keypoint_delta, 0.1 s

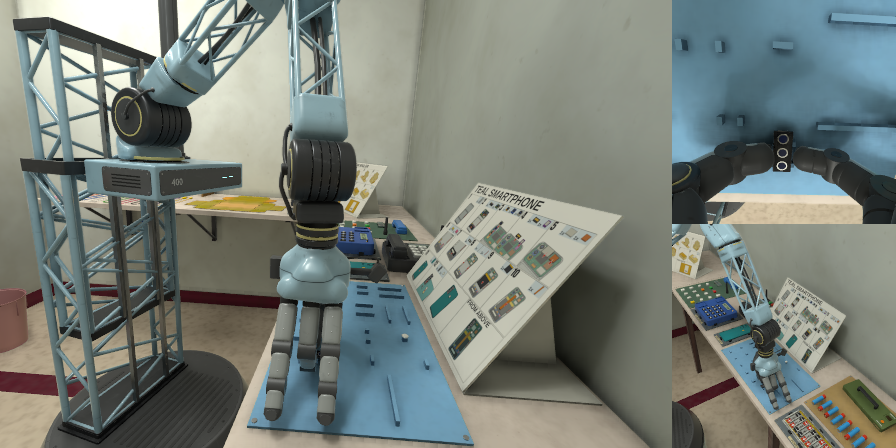R -19 303 423, 0 100 -2, -4 -2 -100, 16, tips 0 -21 158, 30 124 157, 0 18 160, -30 123 159. Camera 314, 1 22 97, 100 -6 0

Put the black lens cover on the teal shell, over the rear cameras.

R500500500500500494500500506t500504500i500500500m500496500r500502498
